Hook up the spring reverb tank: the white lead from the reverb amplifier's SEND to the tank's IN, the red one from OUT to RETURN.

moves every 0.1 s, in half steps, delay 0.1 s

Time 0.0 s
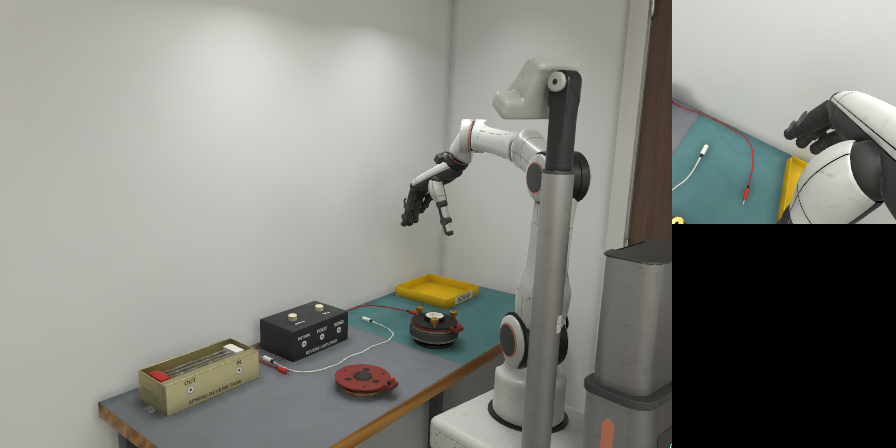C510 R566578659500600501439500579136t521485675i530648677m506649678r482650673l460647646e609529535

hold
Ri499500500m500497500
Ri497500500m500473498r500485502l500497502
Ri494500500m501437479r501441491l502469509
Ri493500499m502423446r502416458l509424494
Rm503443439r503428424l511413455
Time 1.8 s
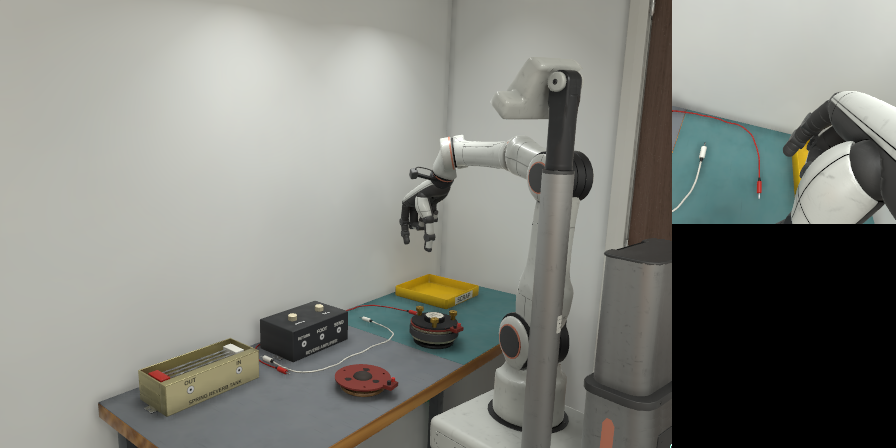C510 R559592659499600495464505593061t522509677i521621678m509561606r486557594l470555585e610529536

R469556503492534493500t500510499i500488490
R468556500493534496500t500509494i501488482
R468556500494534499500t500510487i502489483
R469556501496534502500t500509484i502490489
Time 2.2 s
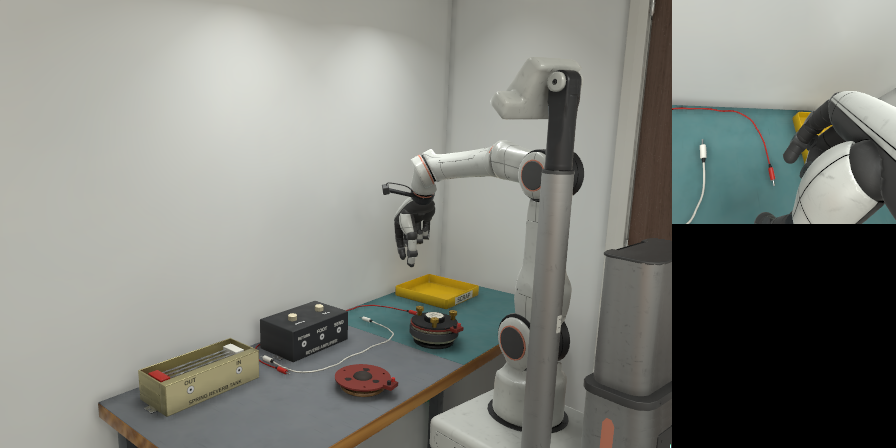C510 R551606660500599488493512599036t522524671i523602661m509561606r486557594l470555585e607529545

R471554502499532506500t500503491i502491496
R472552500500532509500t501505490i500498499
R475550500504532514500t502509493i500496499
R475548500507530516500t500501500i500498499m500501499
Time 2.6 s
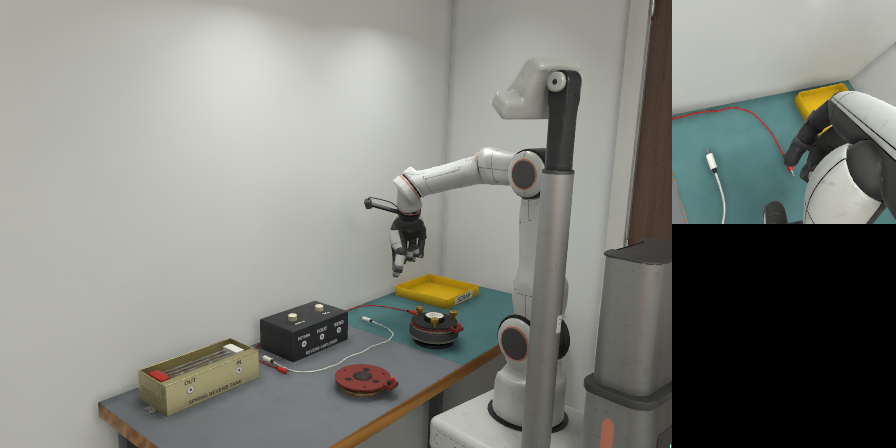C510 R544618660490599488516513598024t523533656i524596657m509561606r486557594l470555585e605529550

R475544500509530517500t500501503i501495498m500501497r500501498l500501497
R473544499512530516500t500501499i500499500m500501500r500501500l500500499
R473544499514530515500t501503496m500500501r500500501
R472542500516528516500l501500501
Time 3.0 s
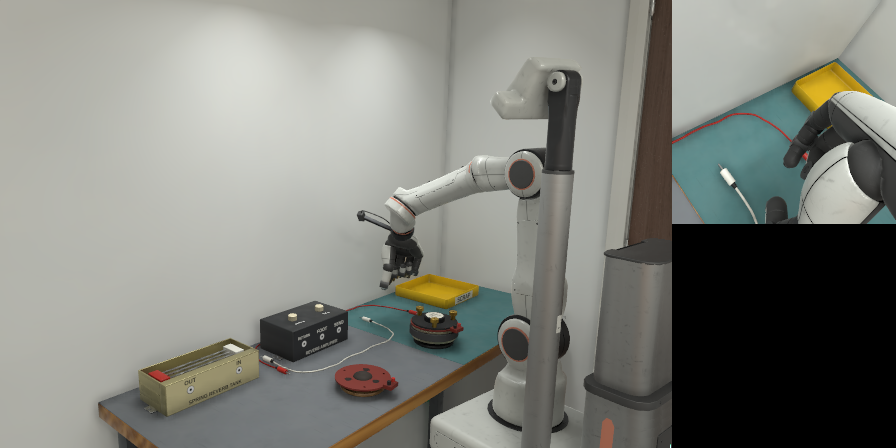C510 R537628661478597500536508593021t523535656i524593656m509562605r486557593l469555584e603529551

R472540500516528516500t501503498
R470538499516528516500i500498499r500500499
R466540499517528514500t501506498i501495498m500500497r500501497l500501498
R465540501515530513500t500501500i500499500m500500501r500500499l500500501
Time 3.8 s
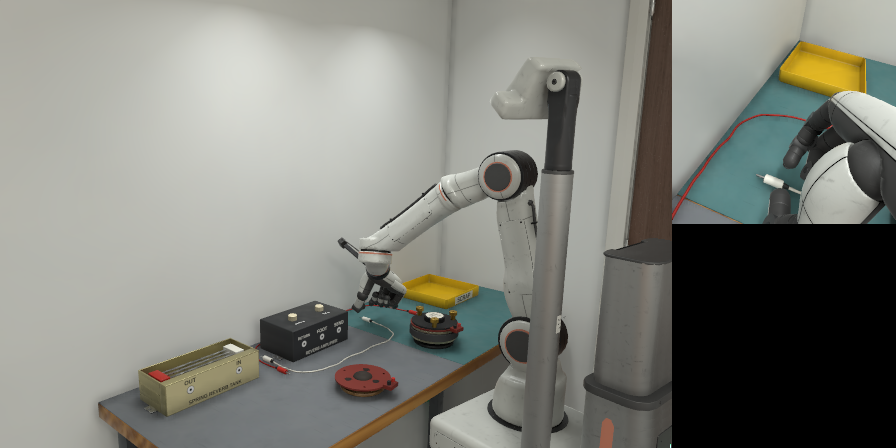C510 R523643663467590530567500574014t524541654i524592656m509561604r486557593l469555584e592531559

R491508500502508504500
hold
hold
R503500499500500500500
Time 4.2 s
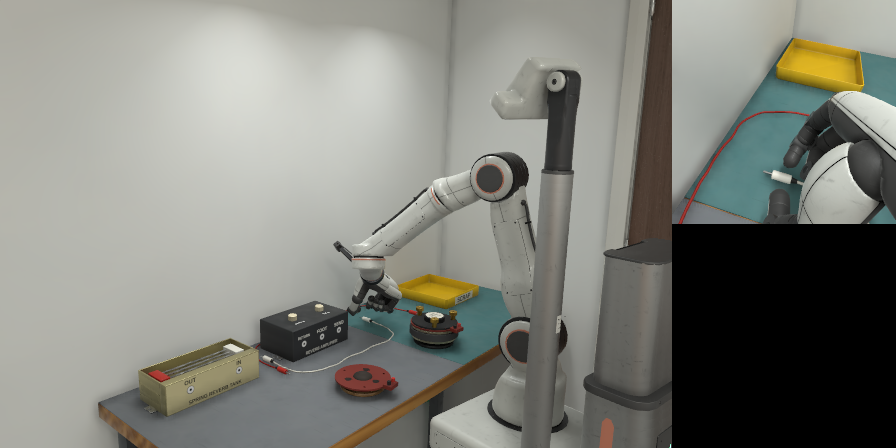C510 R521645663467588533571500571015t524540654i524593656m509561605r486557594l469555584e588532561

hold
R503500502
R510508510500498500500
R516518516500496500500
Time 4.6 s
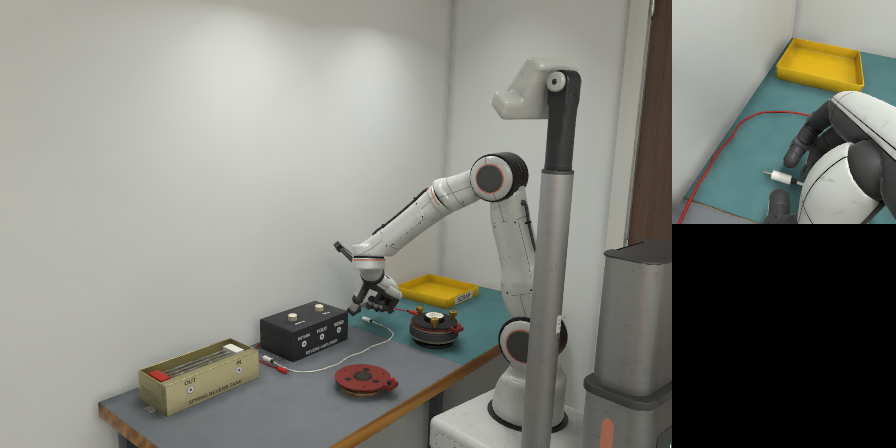C510 R521645664467588533571500571015t524540654i524593656m509561605r486557594l469555584e588532562

R519528520500496500500
R518532517500496500500
R510528510
R505520503
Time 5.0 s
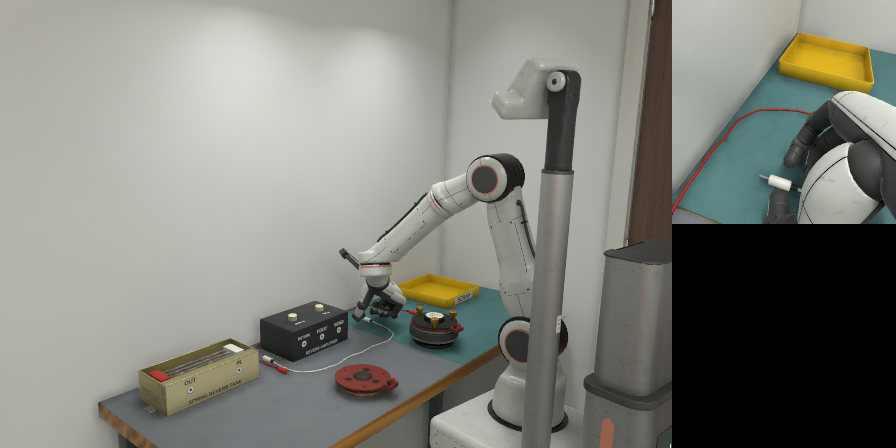C510 R525652668466589532568500573015t524540654i524593656m509561605r486557594l469555584e586533565

R503518499
R503516499
R501510498
hold
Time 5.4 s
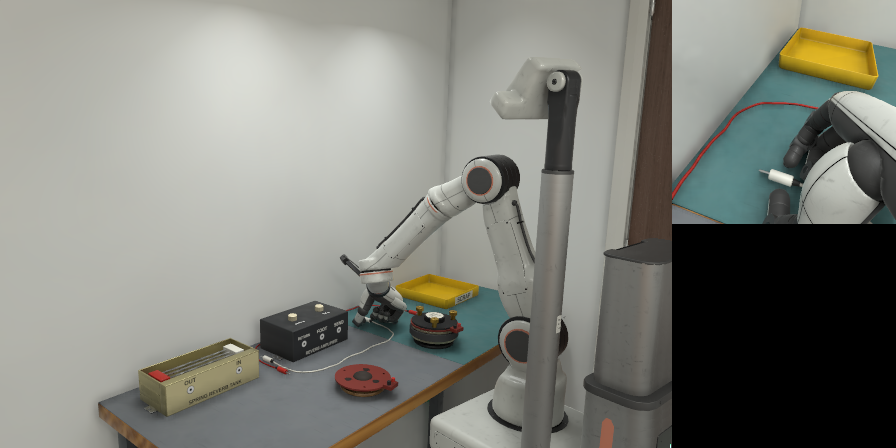C510 R525655668466588532568500573015t524540654i524593656m509561605r486557594l469555584e585534567

hold
Rt500504501i500497501
R501500498t500505501i500496501
hold
Rt500503500i501495500
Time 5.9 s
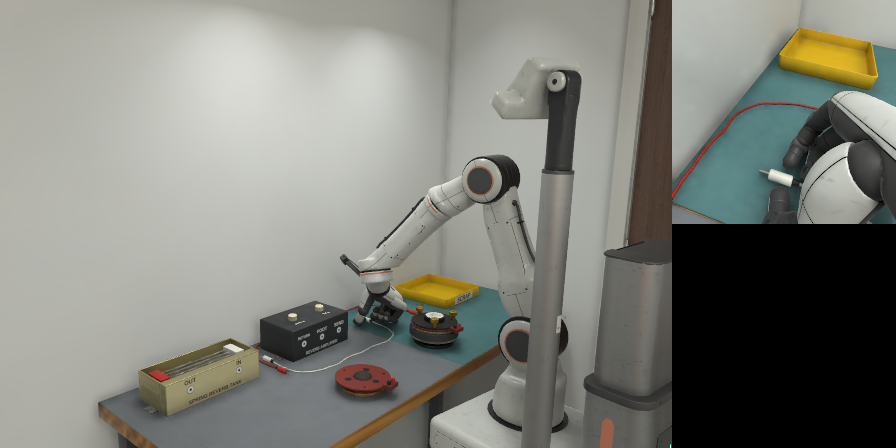C510 R525655668466588532568500573010t525544655i524591657m509561605r486557594l469555584e585534566

Ri501495500
Rt500502500i501495500
Rt499502500i500495500
Rt499503500i500495500
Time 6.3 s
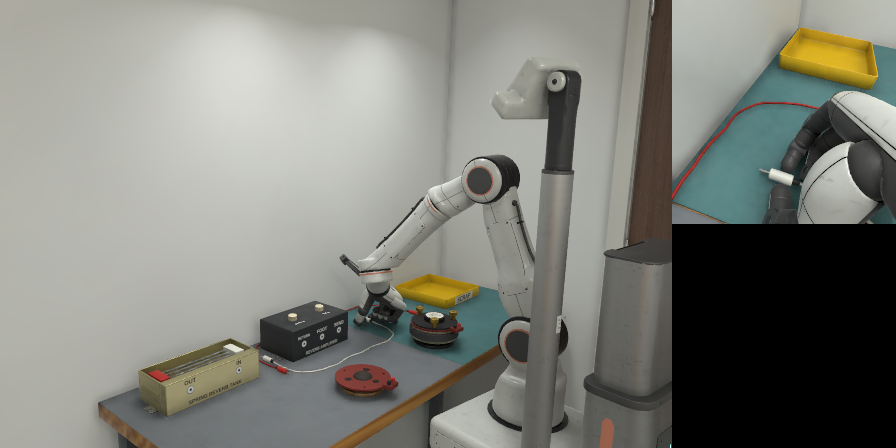C510 R525655668466588532568500573005t525546655i526585657m509561605r486557594l469555584e585534566

Rt499503500i500495500
Rt500504500i501495500
Rt500504500i500500499
Rt500504500
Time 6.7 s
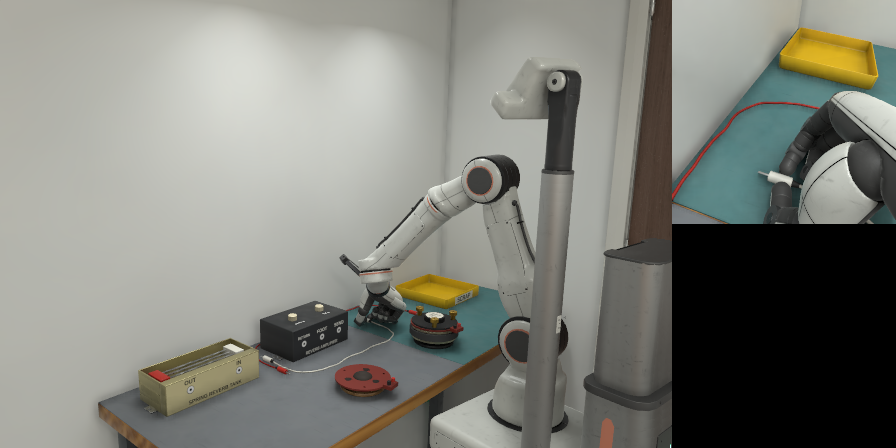C510 R525655668466588532568500573000t525549655i526580657m509561605r486557594l469555584e585534566

Rt500504500
Rt500501499i501496499m500500499r500500499
Rt500504498i501492498m500500496r500500496l501501497
Rt500505497i501491497m500499495l502501496
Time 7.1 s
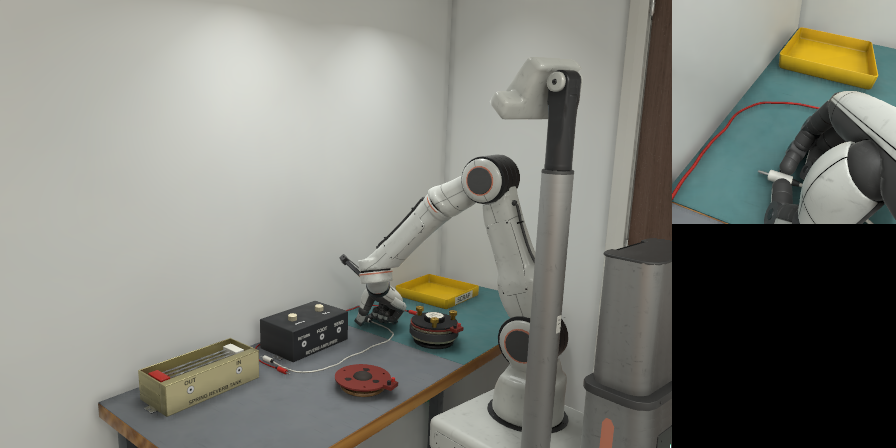C510 R525655668466588532568500573000t525552654i526579656m509561604r486557592l469555584e585534567

Rt500503498i500496498m500500495r500500496
Rt500502499i500498500m500500495r500500496l501501496
R503498499r500501496l500501497
R504492498m500501498
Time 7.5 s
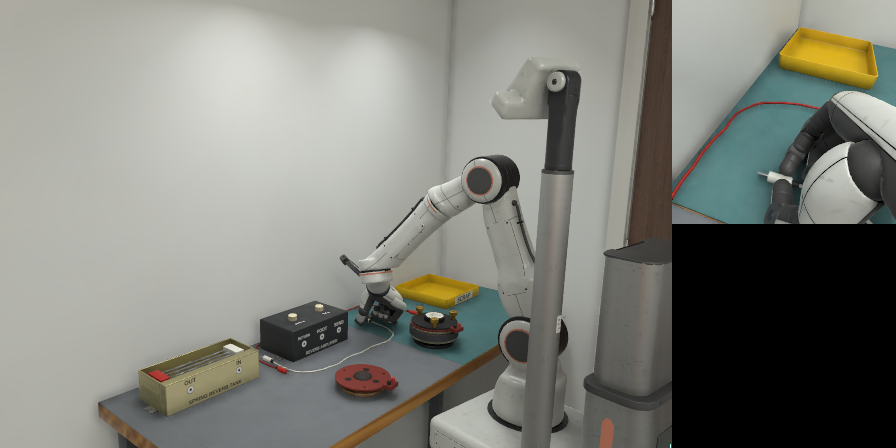C510 R525655668466588532568500573000t525551654i526579656m509561598r486557587l470557578e585534566

R505484496t500504499i501496499
R505476496
R505470496m500501497r499501498l500501498
R506468497t500505498i500496498m500500496r499501497l500501497
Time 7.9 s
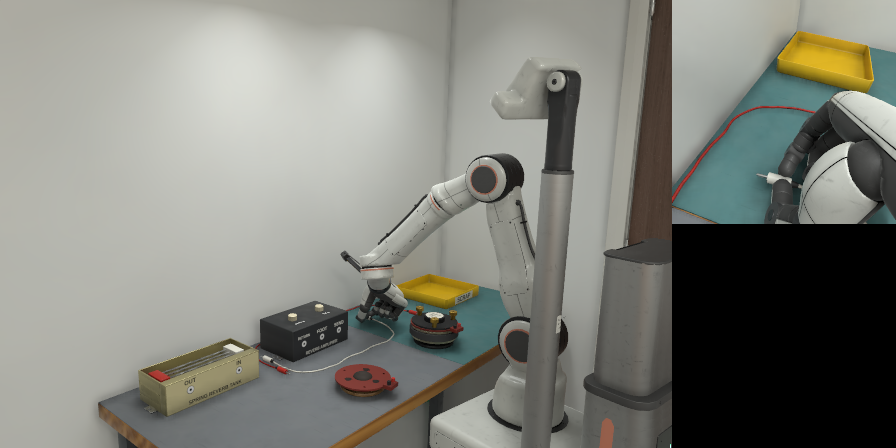C510 R526651667466588532569500573000t525552655i526578657m509563596r486558586l470557577e587533564

R507470495m500500496r500501497
R505482496m500501497r500501497l500501498
R501494498
Rt501505498m500501498r499502498l500501499
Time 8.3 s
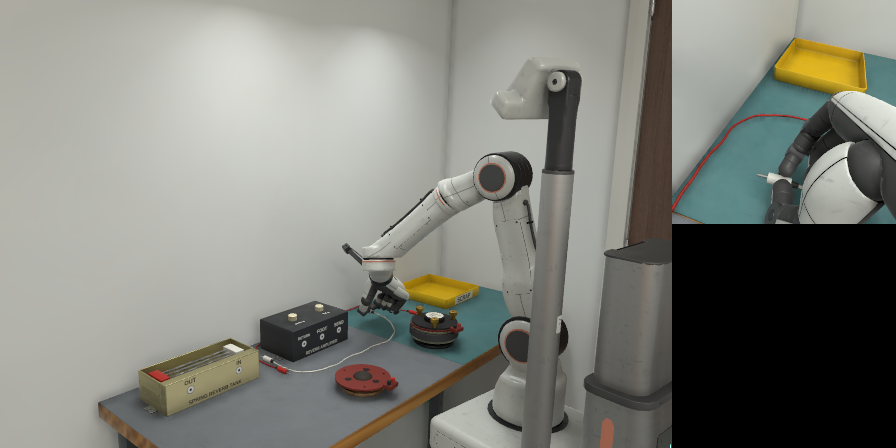C510 R526647666466588532569500573000t524552655i526578657m509563592r486559582l469559574e590532562

hold
R503498499
hold
R503498499
R503496499
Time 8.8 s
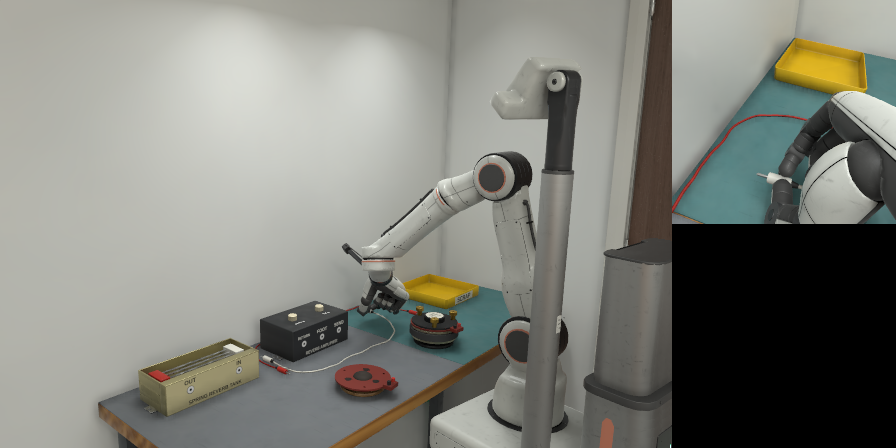C510 R526647666466588532569500573000t525552655i526578657m509564591r485560581l469559574e590532562

hold
R503498499
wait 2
R502482492
R504464481497500498500
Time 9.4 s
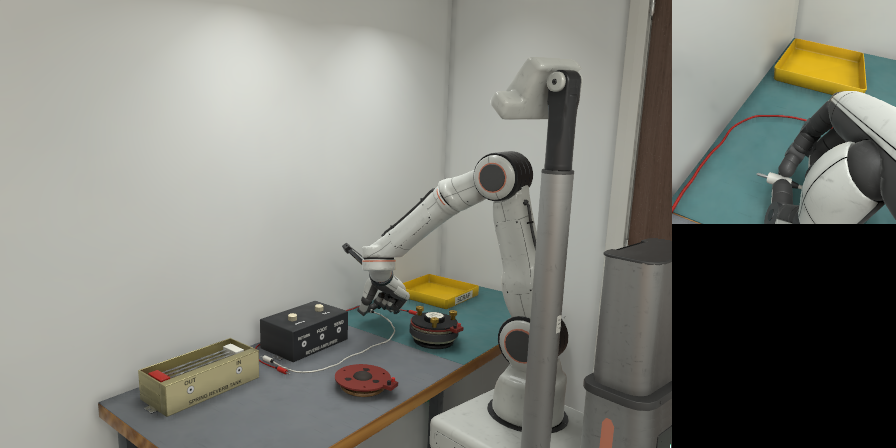C510 R527646666466588532569500573000t525552655i526578657m509564591r485560581l469559574e591532561

R503444470490500497500i501495497r500500499l501500499
R503436458484500496500
R505436443478498494500t501506498i501494497m500500499r500501499
R504442429473496491500t501507497i501493496r500501499
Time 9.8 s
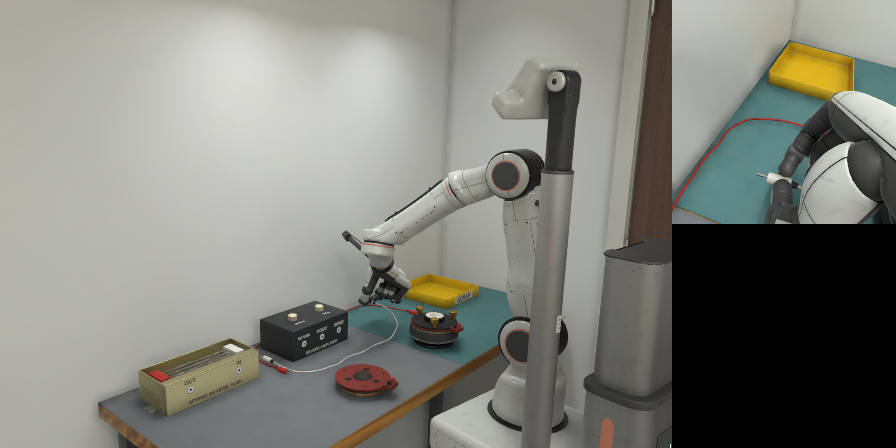C510 R527635658468591525569504573000t525552655i526578657m509564590r485560580l469559573e598530553

R505458418473496491500t501508497
R505472411476498493500t502509496i502492495
R507488407486498497500i502491495
R507498403495498497500m500500499
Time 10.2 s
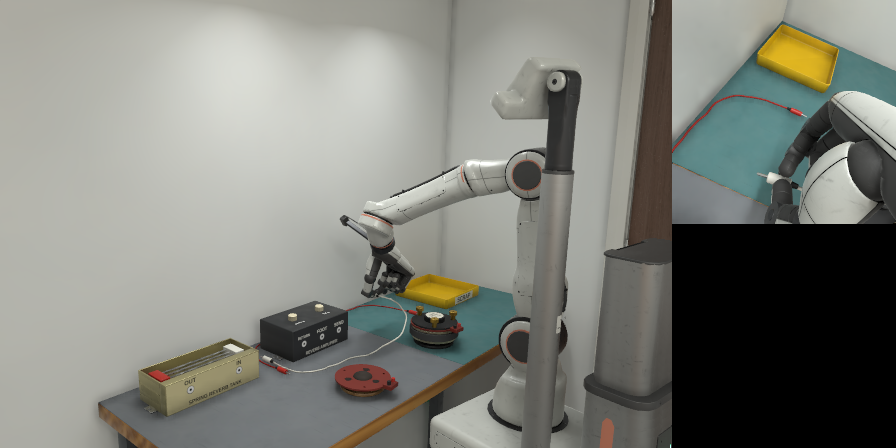C510 R529627642473596510568512572000t525552655i526578657m509564590r486561580l469559573e604529548

R507504398505498498500
R507506398515500502500l500500499
R503512398519500504500
R493518406519500504500
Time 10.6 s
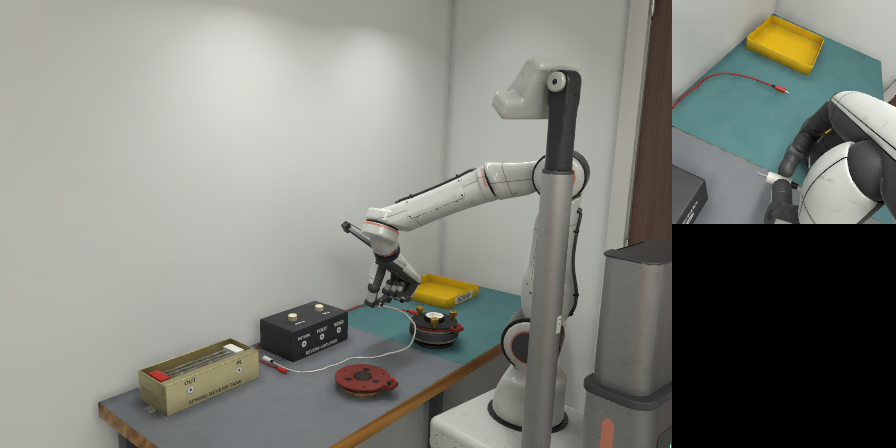C510 R530628618472595517568507573000t525552655i526578657m509564589r486561580l469559572e618530542

R477526443515500502500
R464532482509500500500
R467528506
R478516515
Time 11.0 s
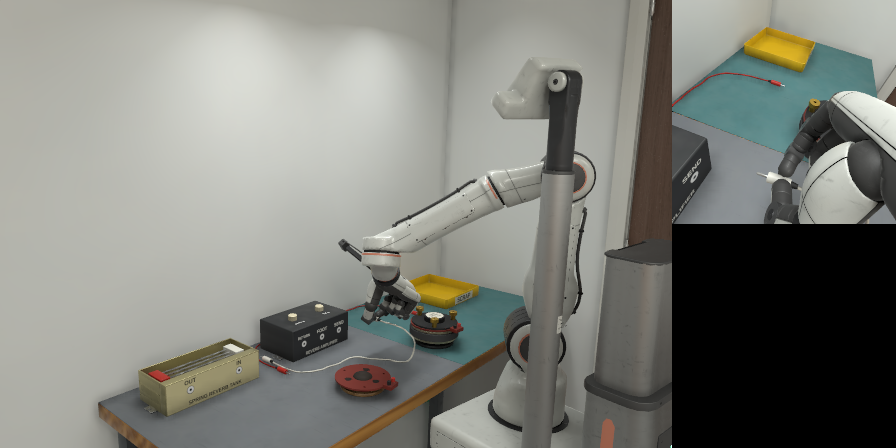C510 R525632609471592527568499573000t525552655i526578657m509564589r486561580l469559572e614529544

R491506511
Rt501508496i501492496
Rt501507497i501493497r500500499
Rt501504498i501496498
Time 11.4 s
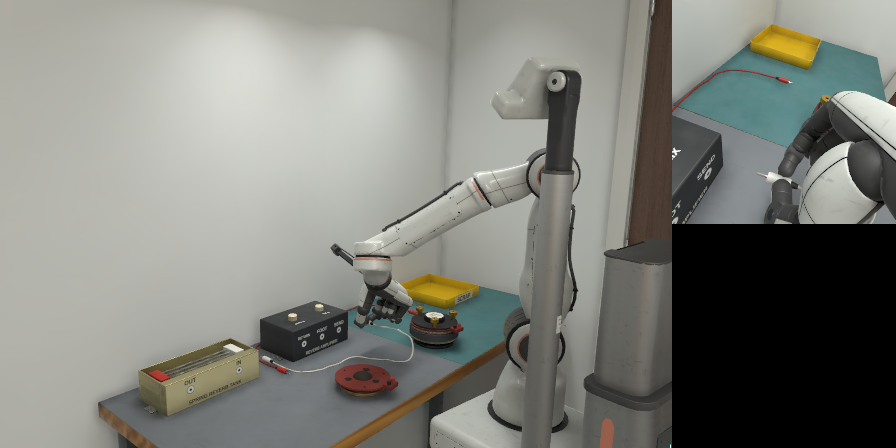C510 R522635611471592526568500573000t525552655i526578657m509564589r486561580l469559572e610529545

Rm500500501l501500501
Rr500500501
hold
R499500502t501506497i500494497m500500501
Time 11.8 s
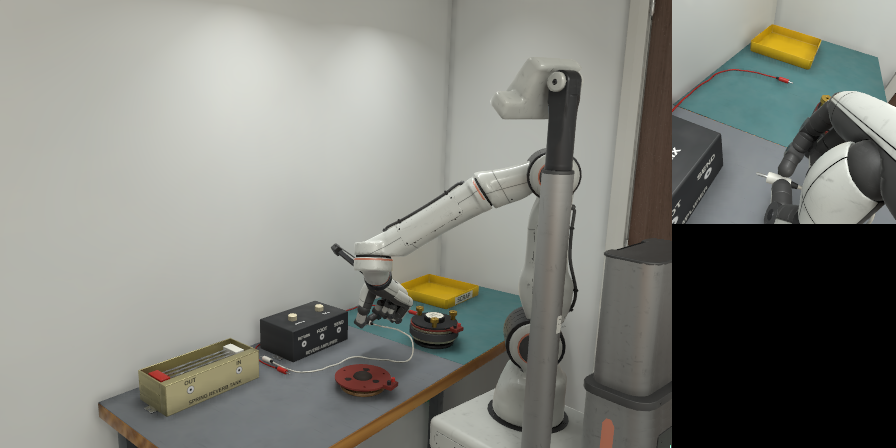C510 R522635611471592526568500573000t525552655i527578657m509564589r486561580l469559572e610529545

R492508507t501509496i501491495l501500501
R482520515498500499500t502511495i502490494
R473532524499502497500l501500500
R465536529499502497500m500500499r500500499l500500499
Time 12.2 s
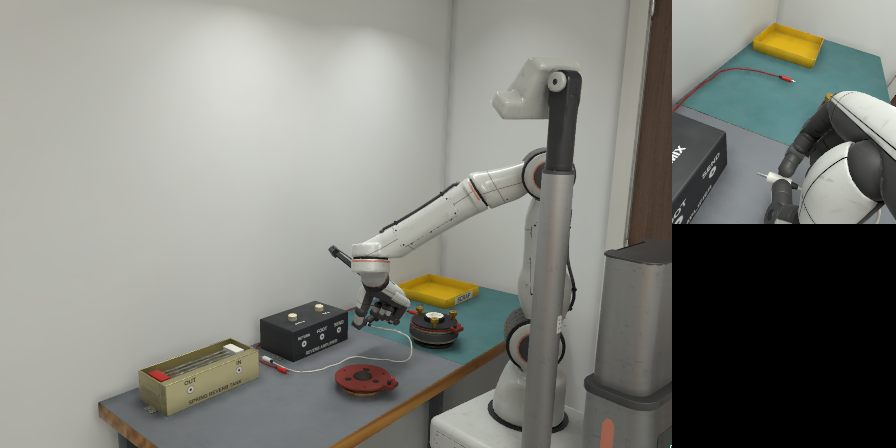C510 R519638613472592526568500573000t525552655i527578657m509564590r486561581l469559573e602529547

R467534530498502499500
R471528527498500499500t502513494i502487493
R479518520t502516493i502485492
R489510512t502518491i502484490
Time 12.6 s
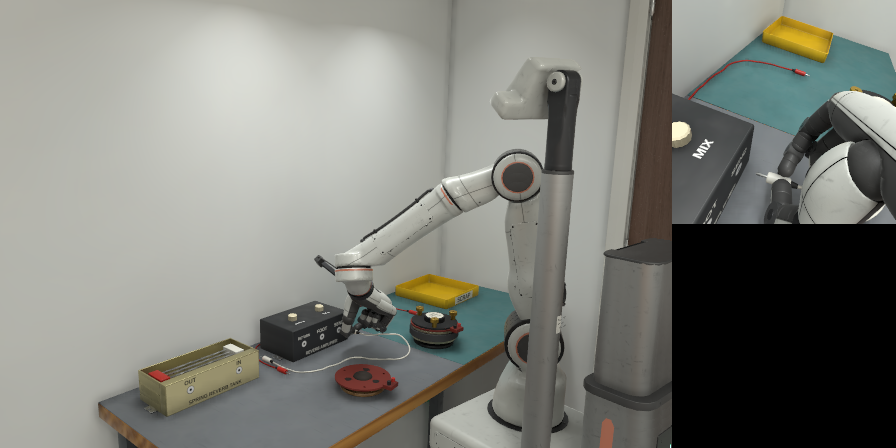C510 R512645619474593525569500573000t525552655i527578657m509564589r486561580l469559572e591530551

R497502505t503520490i503482489
R501500503t502515492i501485491m500501499r499501498l500501499
Rt502510495i498489493m500501498
Ri502490494m500501499
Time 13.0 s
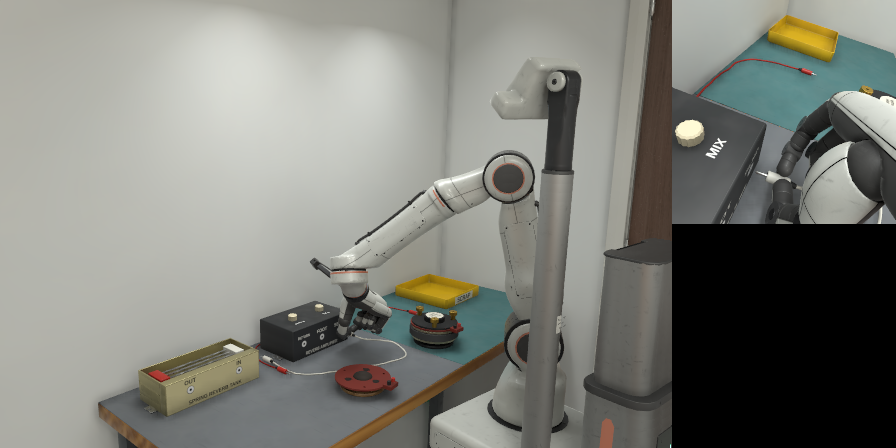C510 R511646620474593525569500573000t525552655i526577657m509564589r486561579l468560572e590531551

hold
Rm500500501r500500501l501499501
hold
hold
R500498500498500499500t503513493i503488493
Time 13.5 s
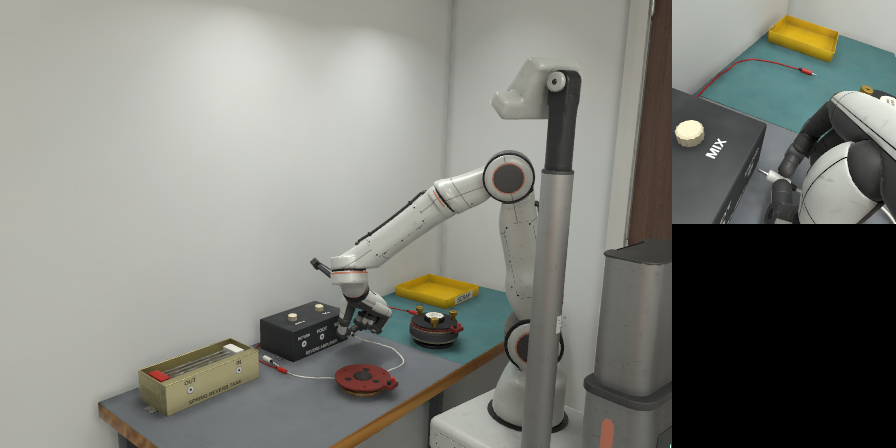C510 R511646620474593525569500573000t525552655i526577657m509565588r485561579l468559572e590531551

R500498500495498497500t503514492i503487492
R501498503492496493500i503486492
R500498504492494491500t503515493
R498498503493494492500
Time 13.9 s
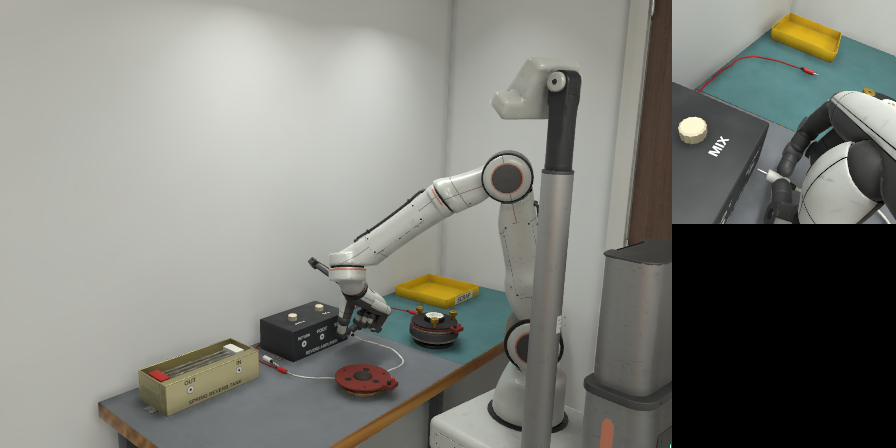C510 R510646620478595520567500575000t526552655i529577657m509565589r485561579l468559572e589531552

R499498502494496494500
R498498503
R496498507
R493500508
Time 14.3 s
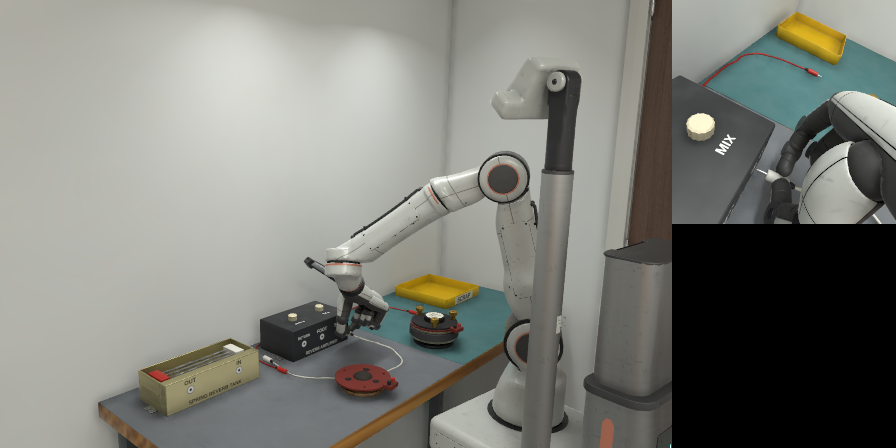C510 R510646621480597517565500576000t526552656i529577657m509565589r485561579l468559572e587531553

R494498506
R494496506t504518491i501483489
Rt504521488i501480486
Rt505524486i503477484
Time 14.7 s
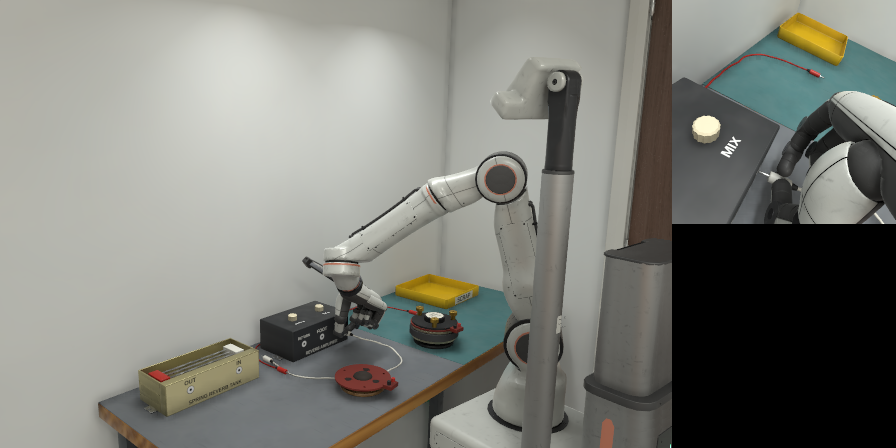C510 R509646621480596517565500576000t526552656i527578657m509565589r485561579l468559572e587531553

Rt504524486i505478485r500500499
R502500501t502519489i503482488m500500499r500501498l500501499
Rt502517491i503484490
Rt502515492i503486491r500501499
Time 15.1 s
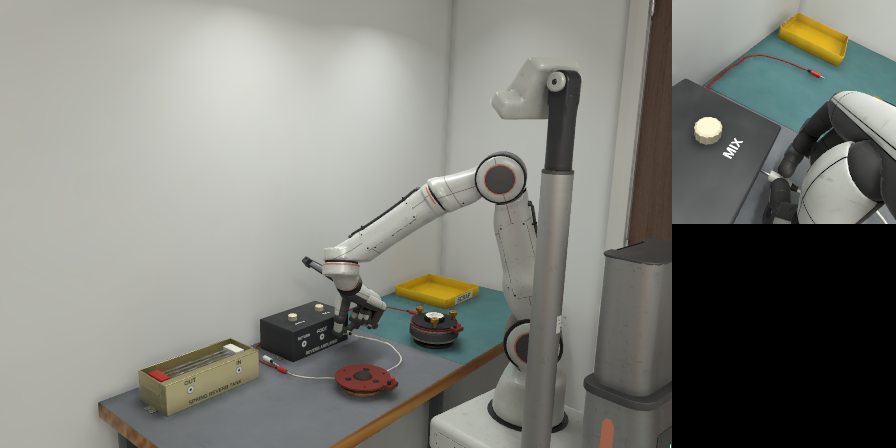C510 R509646622480596517565500576000t527552656i527578657m509565588r486562579l468560571e587532553

Rl501500501
Rm500500501r500500501
Rt501517491i501482489l501499501
Rt502520489i502479486
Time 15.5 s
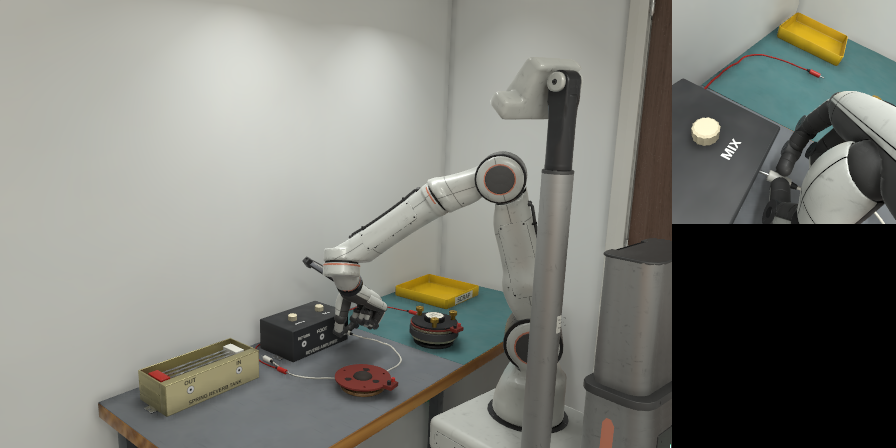C510 R509646622480596517566500576000t527553655i529578658m509565588r486562579l468560572e586532553

Rt502523487i502477484
Rt503526485i504475482
Rt503523487i505478485
hold
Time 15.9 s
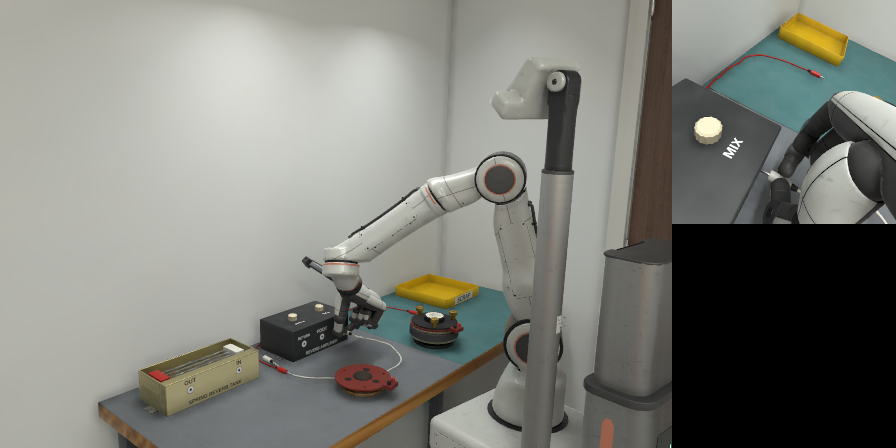C510 R508646622480596517565500576000t527552656i526578657m509565589r486562579l468559572e586532553

hold
Rt504526484i506475482
Rt504530481i507472479
R501498503
R499498506500500500500
R495500509
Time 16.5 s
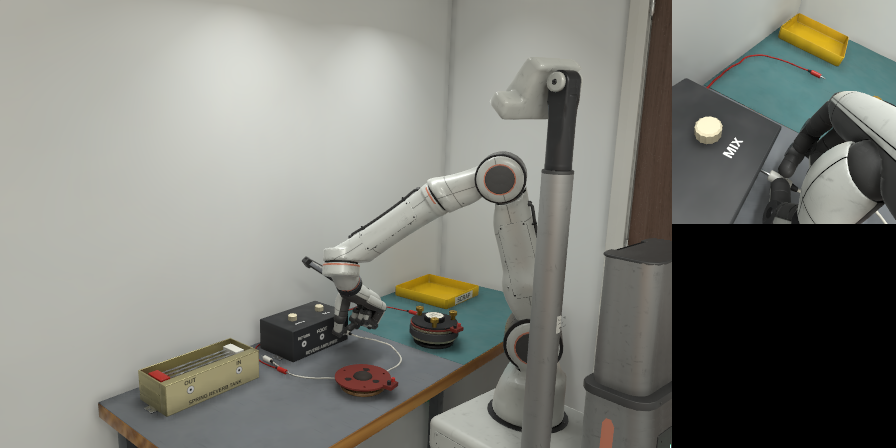C510 R508646622480596517565500576000t527552656i526578657m509565589r486562579l468559572e586532553

R492500509
R491500511
R490498513
R487498515
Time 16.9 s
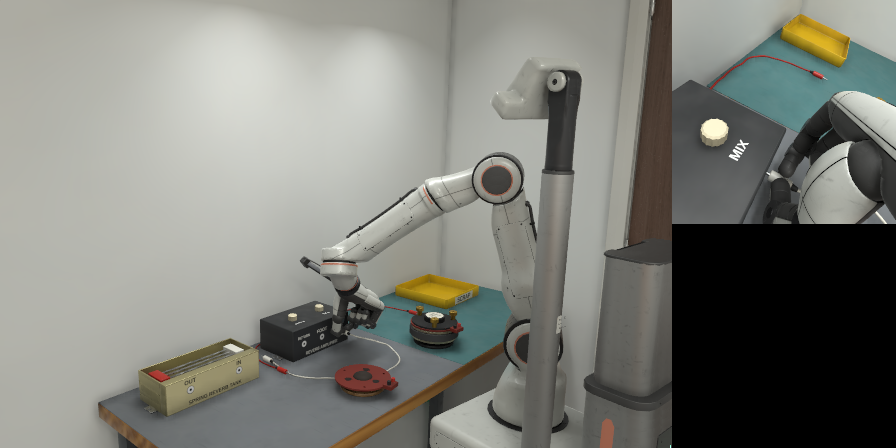C510 R507646623480596517565500576000t527553656i526578657m509565589r486562579l468559572e585532554

R485498514
R485498514
R489498512
Rt504529482
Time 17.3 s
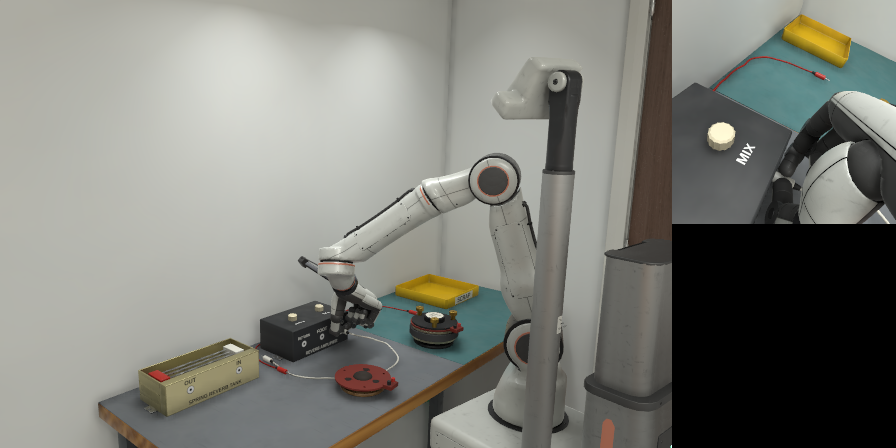C510 R506646624480597517565500576000t525553655i526578657m509565589r486562579l468559572e583533555

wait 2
R495498509t504525485i506475482
R498498503t504521488i505478486r500500499
R503498499t503517491i504482489m500500499
R506498497t502514493i503485491
